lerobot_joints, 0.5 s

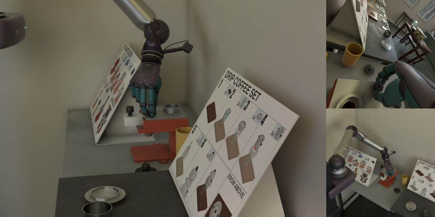R joints -28 80 -50 83 24 47 98, 538 -147 110, 1 1 -100, -36 -93 -1, 21, tips 14 28 124, 24 64 125, 6 64 125, -10 43 56, -22 42 51. Torso joints 856. Base. Camera 476 -1520 509, 7 96 -28, 100 -7 -1
{"j1.pos": -27.5, "j2.pos": 80.3, "j3.pos": -50.1, "j4.pos": 82.7, "j5.pos": 24.4, "j6.pos": 46.7, "j7.pos": 97.7, "grip.pos": 22, "thumb_x.pos": 14.2, "thumb_y.pos": 28.3, "thumb_z.pos": 124.3, "index_x.pos": 23.6, "index_y.pos": 63.9, "index_z.pos": 125.4, "middle_x.pos": 6.3, "middle_y.pos": 64.1, "middle_z.pos": 124.6, "ring_x.pos": -10.0, "ring_y.pos": 42.9, "ring_z.pos": 56.0, "little_x.pos": -22.1, "little_y.pos": 42.2, "little_z.pos": 50.8, "t1.pos": 856.2, "forward.pos": 0.0, "left.pos": 0.0, "turn_left.pos": 0.0}

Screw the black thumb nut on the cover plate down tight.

{"j1.pos": -9.0, "j2.pos": 88.0, "j3.pos": -52.0, "j4.pos": 54.2, "j5.pos": 42.6, "j6.pos": 92.0, "j7.pos": 148.0, "grip.pos": 6, "thumb_x.pos": 17.4, "thumb_y.pos": 40.6, "thumb_z.pos": 121.1, "index_x.pos": 23.2, "index_y.pos": 58.6, "index_z.pos": 123.3, "middle_x.pos": 6.3, "middle_y.pos": 60.8, "middle_z.pos": 122.5, "ring_x.pos": -10.0, "ring_y.pos": 43.1, "ring_z.pos": 55.9, "little_x.pos": -21.1, "little_y.pos": 41.2, "little_z.pos": 51.8, "t1.pos": 858.3, "forward.pos": 0.1, "left.pos": 0.0, "turn_left.pos": 0.0}
